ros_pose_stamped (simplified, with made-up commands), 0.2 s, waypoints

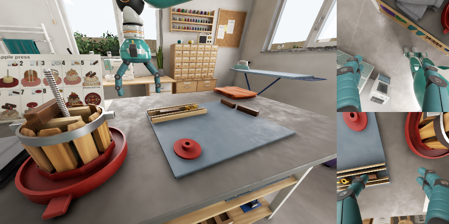R 526 -246 970, 0 0 -100, 49 87 0, 108, tips 0 -63 146, 12 62 147, -12 61 147. L 275 391 1181, 0 0 -100, 0 -100 0, 126, tips 0 75 145, 12 -74 147, -12 -74 147. Base. Head -42 26. Camera 176 -62 1071, 67 -61 -44, -67 -74 0
right_pose: {position: {x: 0.5259, y: -0.2465, z: 0.9702}, orientation: {x: 0.251, y: 0.968, z: 0.002, w: 0.001}}
right_gripper: {position: 0.1077}
right_thumb: {thumb_x: 0.0000, thumb_y: -0.0631, thumb_z: 0.1459}
right_index: {index_x: 0.0115, index_y: 0.0619, index_z: 0.1467}
right_middle: {middle_x: -0.0115, middle_y: 0.0615, middle_z: 0.1470}
left_pose: {position: {x: 0.2753, y: 0.3915, z: 1.1807}, orientation: {x: -1.000, y: 0.000, z: -0.001, w: 0.002}}
left_gripper: {position: 0.1261}
left_thumb: {thumb_x: 0.0000, thumb_y: 0.0751, thumb_z: 0.1454}
left_index: {index_x: 0.0115, index_y: -0.0740, index_z: 0.1466}
left_middle: {middle_x: -0.0115, middle_y: -0.0740, middle_z: 0.1466}
base: {forward: 0.0000, left: 0.0000, turn_left: 0.000}
head: {pan: -0.738, tilt: 0.452}

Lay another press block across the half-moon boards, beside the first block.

right_pose: {position: {x: 0.5242, y: -0.3018, z: 0.9502}, orientation: {x: 0.260, y: 0.966, z: 0.002, w: 0.001}}
right_gripper: {position: 0.1078}
right_thumb: {thumb_x: 0.0000, thumb_y: -0.0634, thumb_z: 0.1459}
right_index: {index_x: 0.0115, index_y: 0.0619, index_z: 0.1474}
right_middle: {middle_x: -0.0115, middle_y: 0.0619, middle_z: 0.1469}
left_pose: {position: {x: 0.2753, y: 0.3916, z: 1.1808}, orientation: {x: -1.000, y: 0.000, z: -0.001, w: 0.002}}
base: {forward: 0.0000, left: 0.0001, turn_left: 0.000}
head: {pan: -0.737, tilt: 0.452}
